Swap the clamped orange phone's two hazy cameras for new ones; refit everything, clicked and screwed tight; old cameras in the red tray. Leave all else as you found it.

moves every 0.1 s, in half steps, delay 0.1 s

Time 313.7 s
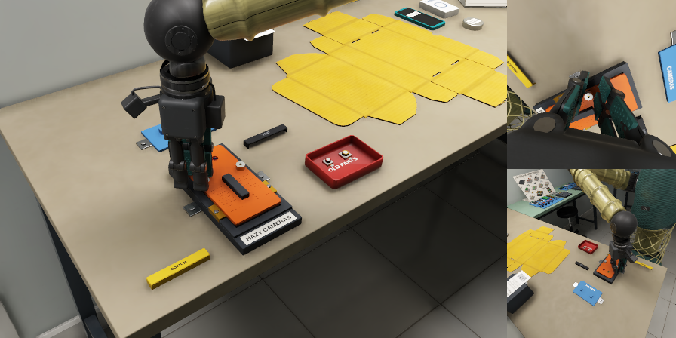C540 R479621394500600500504500600021e595533401

R504500485500400500500e509528514
R508502486500400500500e509528514
R508500489500398500500e510526513
R510500490498398499500e512524511
R513500492498398499500e513524512
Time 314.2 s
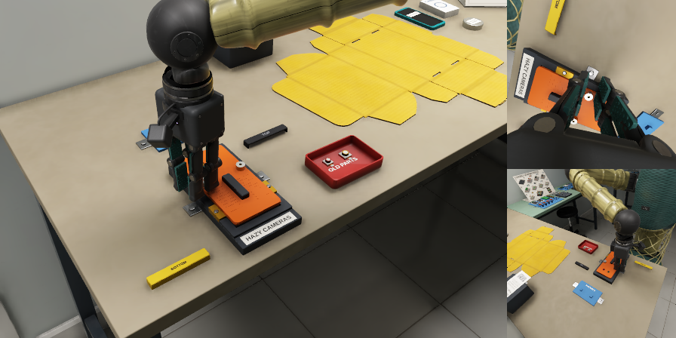C540 R481621390500600500426500568021e598540405

R514498495500400500500e518524513
R514500498500400500500e516524512
R513500500500398500500e514524511
R513500502500406500500e513520510
R509500502500442500500e508512506
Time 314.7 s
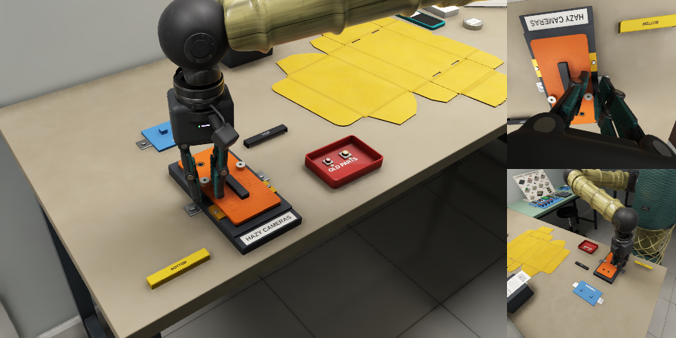C540 R485621390500600500405500469021e602547408

R503500500500480500500
hold
hold
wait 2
R498500499500500500488
hold
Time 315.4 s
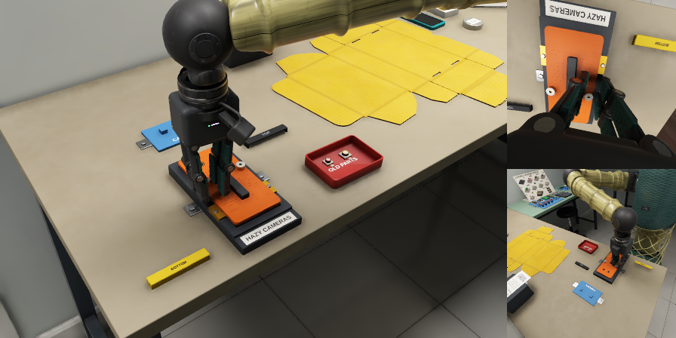C540 R485621390500600500412500453021e603548409

R500500500
hold
R498498499500510500500
R497498498500526500495
R492500497500552500500e492488494
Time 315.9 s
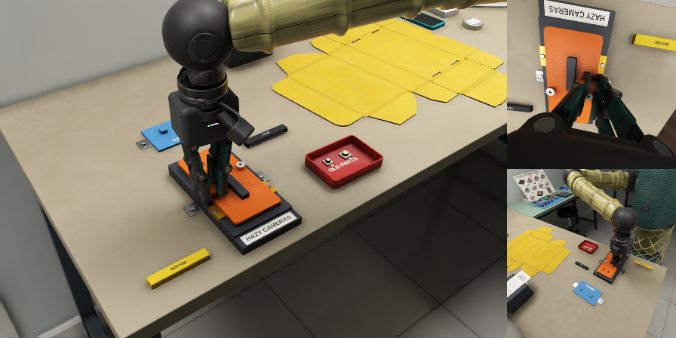C540 R485621390500600500410500456014e603548409

R488500496500580500500e486486492
R486500499500596500500e483482489
R486500502500600500500e486480489
R486500505500600500500e484478488
R487500508502600501500e487476488
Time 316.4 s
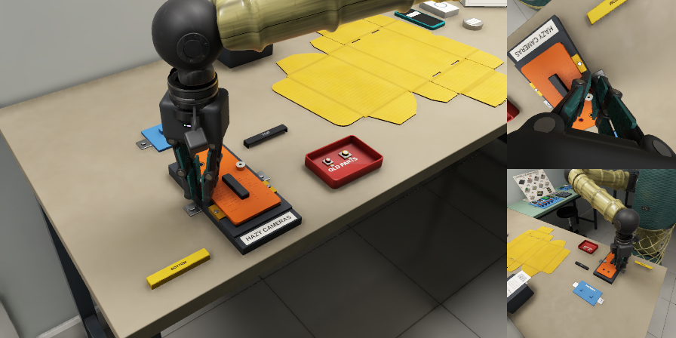C540 R482621390500600499404500528014e599543406

R488500509502602501500e488476489
R492500511502602501500e490474487
R495500514500602500500e490472487
R495500514501600498500e492474487
R499500514503600500500e492472487
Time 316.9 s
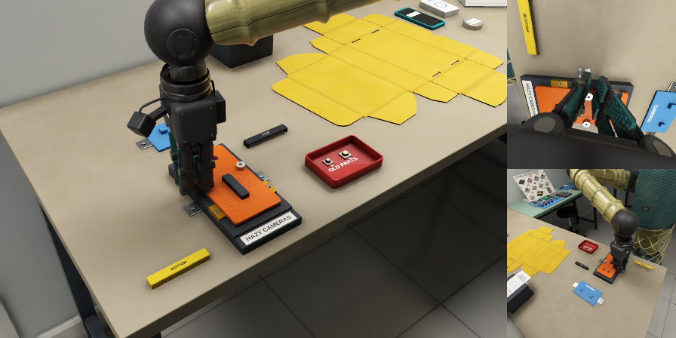C540 R479622392500600499469501595013e596537403

R502498514503602500500e496468485
R505498514502602501500e498468486
R508498513501602498500e498466483
R506498509501578498500e496470485
R504498505501536498500
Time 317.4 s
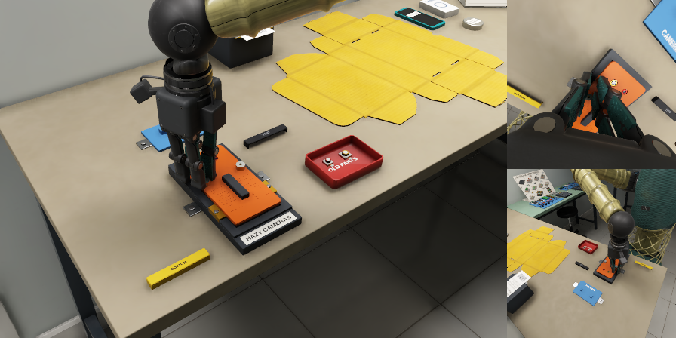C540 R480622396499600499561501579013e595529399

hold
R500498500
hold
R500498500502500501510
R500498500500504500508
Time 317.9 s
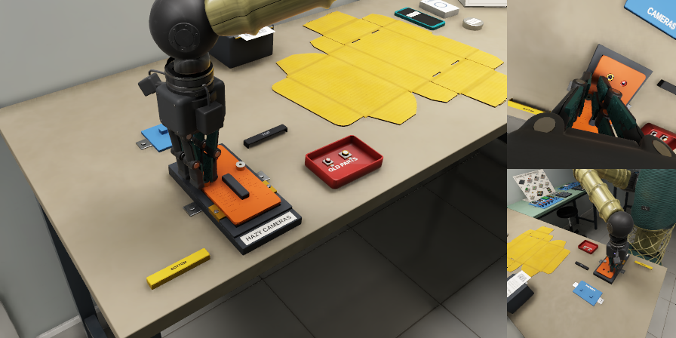C540 R480622397500600500573500569013e595527398

R498498499500480500500
R494500491500432500500e502524511
R492502487500400500500e502536517
R494502485500392500500e502536517
R498500483500392500500e502536517
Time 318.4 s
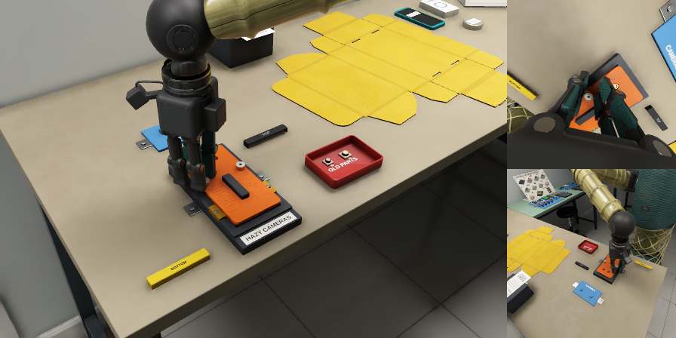C540 R479621395500600500528500596021e595531400

R501500483500392500500e506532515
R504500485500394500500e508528513
R507500488500396500500e510526513
R508500489500400500500e510524513
R506500492498436499500e507516508
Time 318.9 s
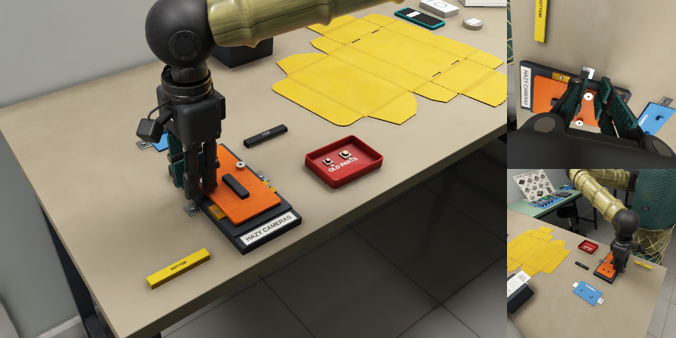C540 R480621391500600500441500581021e597539404

R502500497500476500500e503504502
hold
R500498500
R500500500500502500487
R500500500
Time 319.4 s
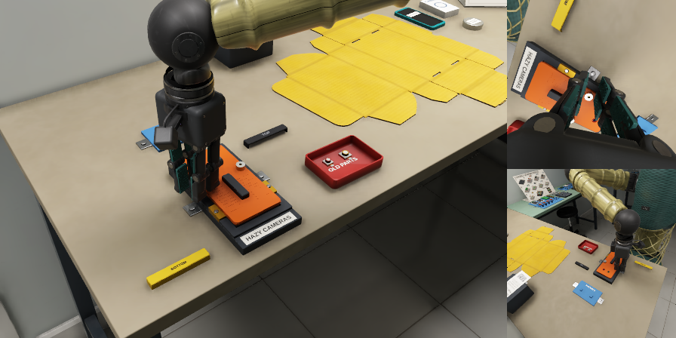C540 R481621390500600500420500560021e598541405

hold
hold
R500498500500502500500
R499498502500516500500
R496498502500534500504e494492495
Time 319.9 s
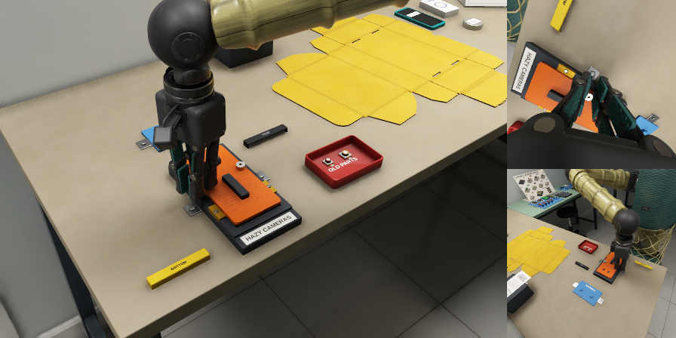C540 R481622390500600500421500561013e598541405

R495498506501564498500e490488493
R493498510501590498500e488480489
R495498514500604500500e488472486
R496498515502608501500e494468485
R501498516502610501500e496466485
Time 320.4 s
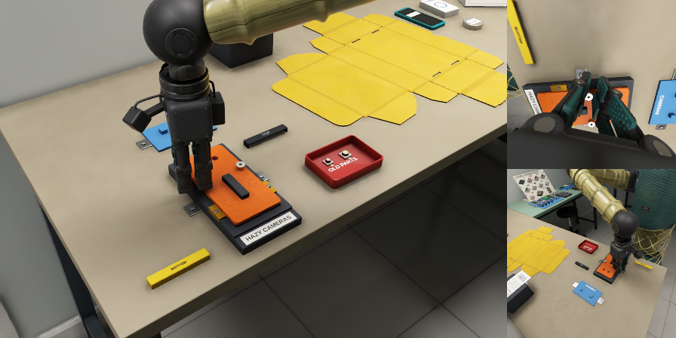C540 R479622393500600499475501597014e596537403

R504498515503610500500e496466485
R506498515501610498500e498464483
R508498513500608500500e499462482
R510498510503590500500e499466484
R506498505503548500500e497480490
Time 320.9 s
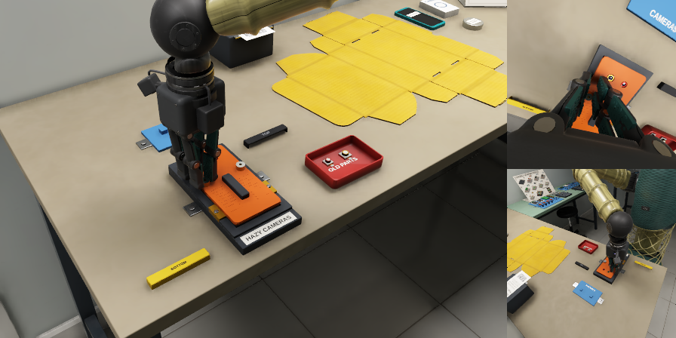C540 R480622397499600499571501571014e595528399

hold
hold
hold
R498498499500480500510
R495498496500458500508
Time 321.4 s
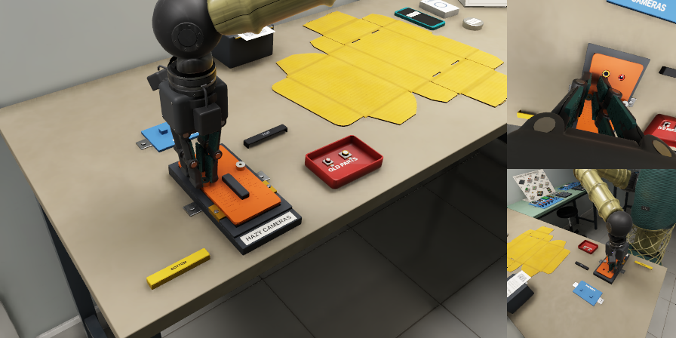C540 R481622397499600500584501554013e595525398

R493500492500430500500e499526512
R492502487501404498500e499536517
R494502485501394498500e499538517
R495500484500392500500e502532514
R498500483498392499500e505532514
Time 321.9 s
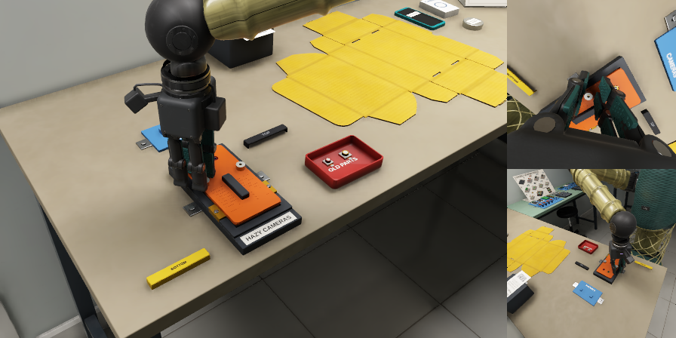C540 R479622394500600500519500598021e595532401

R502498484498392499500e508528513
R505500486500392500500e509530514
R508500486500392500500e512528514
R511500488500394500500e515526514
R512500491500396500500e518524513
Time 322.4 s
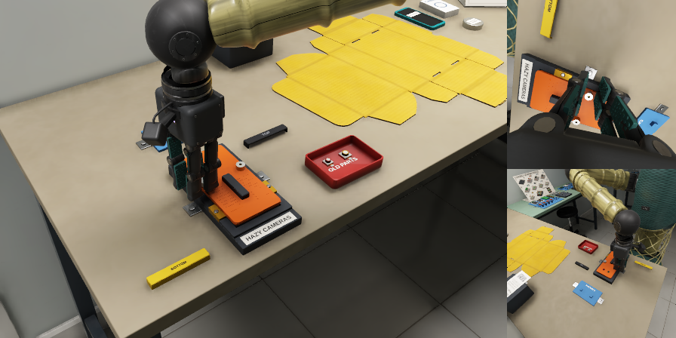C540 R481621390500600500425500566021e597540405

R514500495498398499500e512524511
R515502496498396499500e516524512
R514500498500396500500e516524512
R514498501500398500500e519522512
R510498503500428500500e510516507
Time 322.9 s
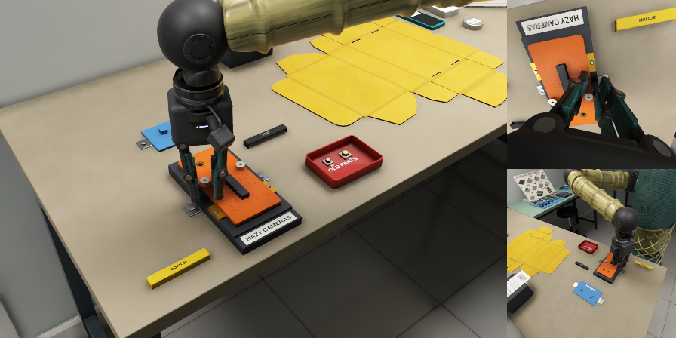C540 R485621389500600500403500474021e602547408

R502500501500472500500
R498500499
hold
R500500500500500500500
R500500500
R500500500500500500487
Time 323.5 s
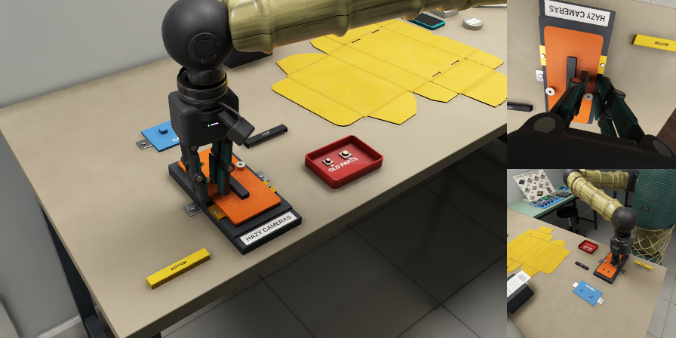C540 R485621390500600500412500453021e603549409

hold
hold
hold
R498500499500506500500
R497500498500520500500
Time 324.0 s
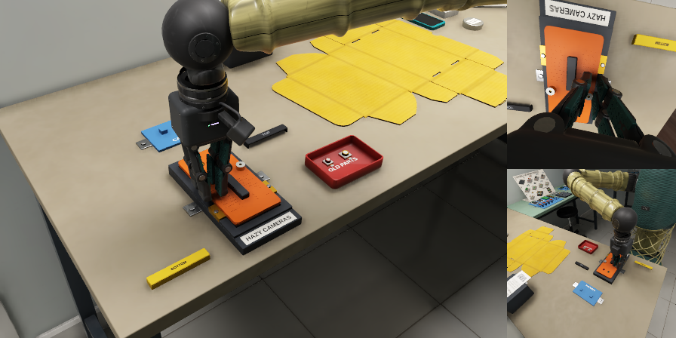C540 R485621390500600500412500453013e603549409

R494500498500542500500
R490500497500574500500e488488493
R487500498500596500504e484484491
R484500501500602500500e484478488
R485500504500604500500e486478489
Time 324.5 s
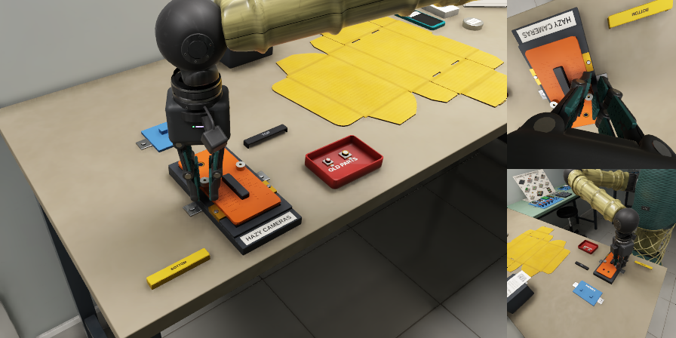C540 R484621389500600500400500493014e601545407

R486500505502606501500e488476489
R488500509502610501500e490472487
R490498513500610500500e490474487
R492498514500608500500e490474487
R496498515502608501500e495468486
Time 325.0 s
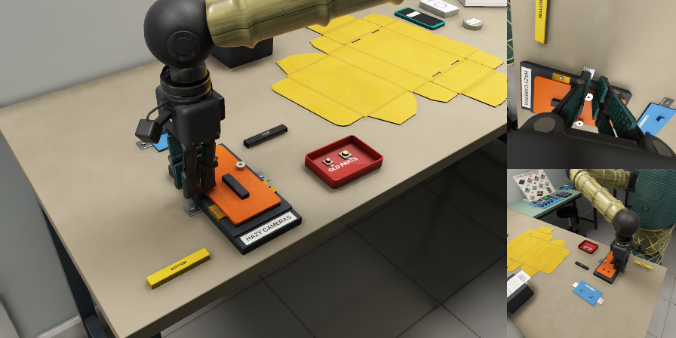C540 R480622391500600500441501581014e597539404

R499498514502610501500e495468486
R502498514502610501500e498468486
R505498514503610500500e496466485
R508498513501608498500e498464483
R509498512500602500500e499462482
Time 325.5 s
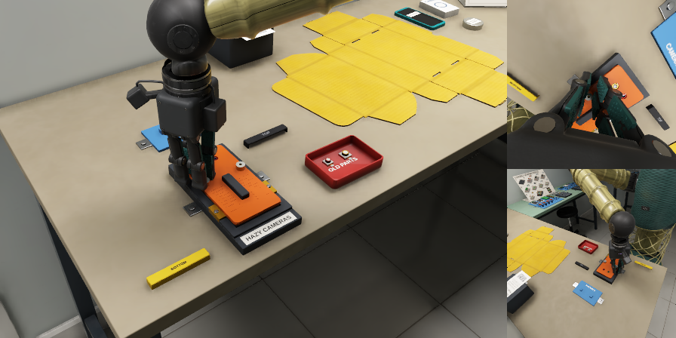C540 R480622395499600499539501592014e596531400

R508498506503562500500e500474487
R504498501501522498500
hold
hold
R500498500500498500510
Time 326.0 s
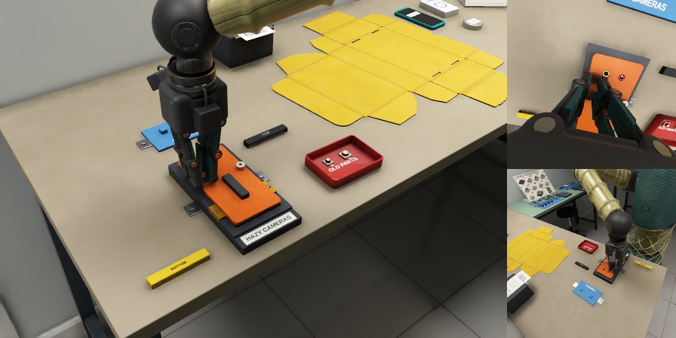C540 R481622397500600500584501554013e595526398

hold
hold
hold
hold
R500488500
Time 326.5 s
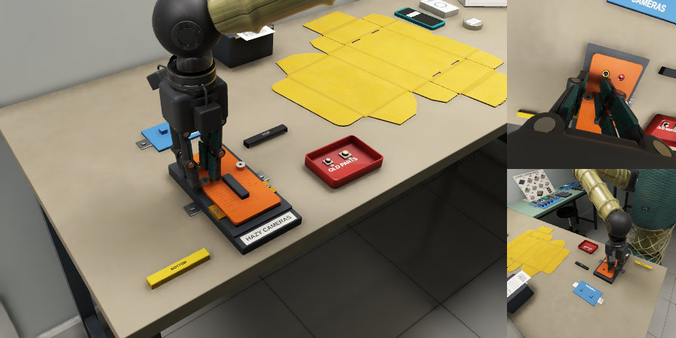C540 R481621397500600500584501554023e596526398

R500476500
R501470498
R500474497
R498484499
hold
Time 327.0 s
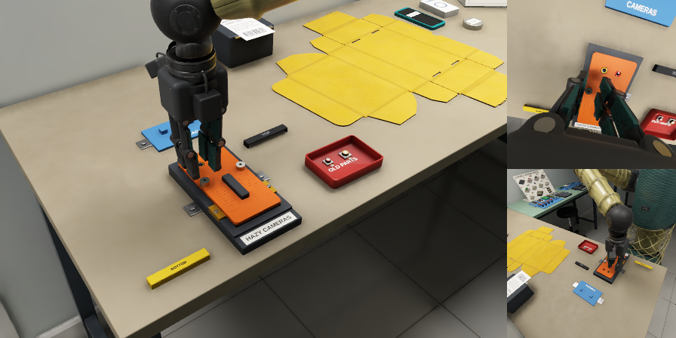C540 R481616397500600500584501554023e596523397

R500500500
hold
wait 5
R517502521500500500540e517506511
R537504543500498500540e538510519
R556504565500496500540e555512524
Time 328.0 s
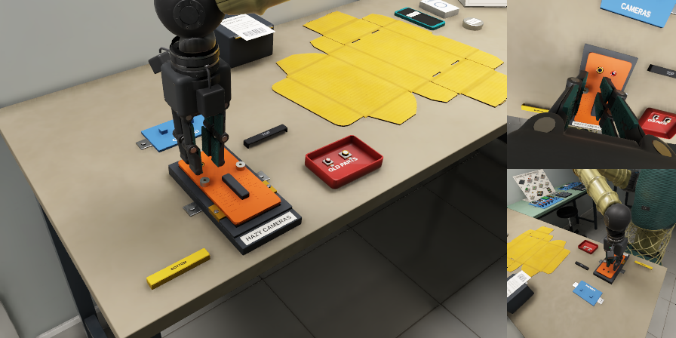C540 R484616400500600500584500554031e598523397

R563504576500496500540e562512524
R565504580500498500540e563510523
R566506578500498500500e563512520
R563510576501496498500e557516518
R558514569501496498500e548518516
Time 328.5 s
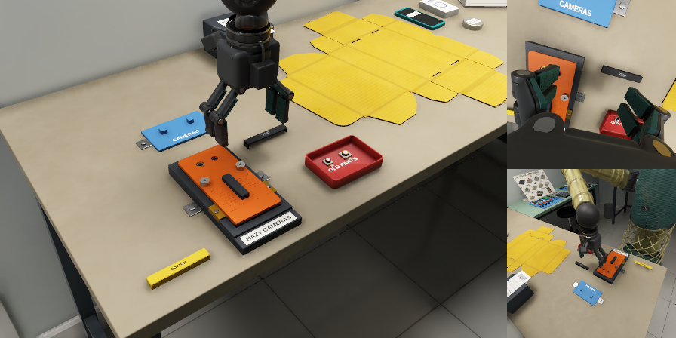C540 R501617421499600499582501557105e614526404

R539526547
R523538525
R509542512
R502538504
R498524499e498516506
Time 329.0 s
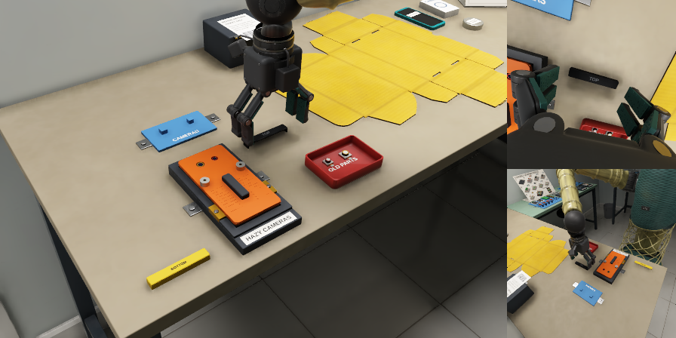C540 R509626430500600500581500558105e622531407

Re502510504
hold
hold
hold
hold
R503508500
